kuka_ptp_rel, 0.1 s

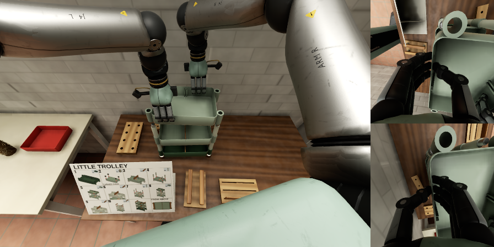R joints 118 15 -138 67 -72 43 -27, 628 -235 393, -13 -6 -99, -94 33 11, 0, tips 0 -8 144, 23 5 147, 0 6 147, -23 6 147. L joints 115 1 -110 84 -70 34 -25, 500 -58 402, -13 -5 -99, 94 -33 -10, 0, tips 0 8 144, 23 -6 146, 0 -6 146, -23 -6 146. Torso joints 811. Base. Camera 130 -22 830, 59 -17 -79, -28 -96 0

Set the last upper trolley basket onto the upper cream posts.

R: PTP_REL {A1 -0.35, A2 -0.60, A3 -0.30, A4 -0.29, A5 0.15, A6 -0.05, A7 -0.64}
R: GRIP(0.3)
L: PTP_REL {A1 -0.69, A2 0.37, A3 0.50, A4 0.67, A5 0.31, A6 -0.93, A7 1.86}
